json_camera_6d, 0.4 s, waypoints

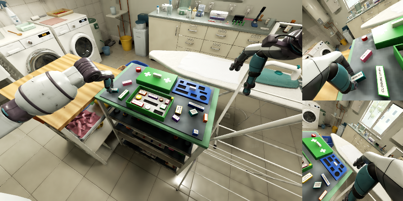R 348 -89 465, 0 64 77, 14 -76 64, 119, tips 21 -14 152, 30 130 154, 6 130 155. L -259 -77 765, 0 65 76, 3 76 -64, 7, tips 22 -37 154, 24 -76 156, 9 -54 93. Camera 575, 0 -64 -77
{"right": {"position": [0.348, -0.089, 0.465], "rotation": [-0.990, -0.107, 0.090, 0.140, -0.758, 0.636], "gripper": 0.119, "thumb": [0.021, -0.014, 0.152], "index": [0.030, 0.130, 0.154], "middle": [0.006, 0.130, 0.155]}, "left": {"position": [-0.259, -0.077, 0.765], "rotation": [1.000, -0.020, 0.020, 0.028, 0.764, -0.645], "gripper": 0.007, "thumb": [0.022, -0.037, 0.154], "index": [0.024, -0.076, 0.156], "middle": [0.009, -0.054, 0.093]}}

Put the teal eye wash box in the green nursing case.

{"right": {"position": [0.348, -0.089, 0.465], "rotation": [-0.990, -0.107, 0.091, 0.140, -0.758, 0.636], "gripper": 0.119, "thumb": [0.021, -0.014, 0.152], "index": [0.030, 0.130, 0.154], "middle": [0.006, 0.130, 0.155]}, "left": {"position": [-0.258, -0.081, 0.758], "rotation": [1.000, -0.020, 0.020, 0.028, 0.764, -0.645], "gripper": 0.000, "thumb": [0.023, -0.048, 0.150], "index": [0.026, -0.065, 0.151], "middle": [0.009, -0.053, 0.089]}}
